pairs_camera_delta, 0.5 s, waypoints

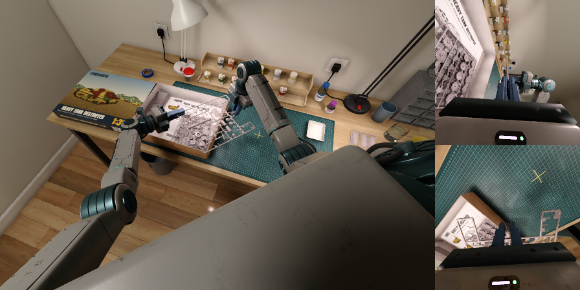R 80 -149 900, -16 54 83, 56 74 -38, 11. L -151 -138 859, 82 -40 42, 16 -55 -82, 4. Camera 828, 0 -53 -85

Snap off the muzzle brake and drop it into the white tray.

R: position x=+0 y=-1 z=-2 rotation rx=+4.0 ry=+5.5 rz=-2.4 grip=-5 | L: position x=+0 y=+0 z=+0 rotation rx=+0.0 ry=+0.0 rz=+0.0 grip=-4
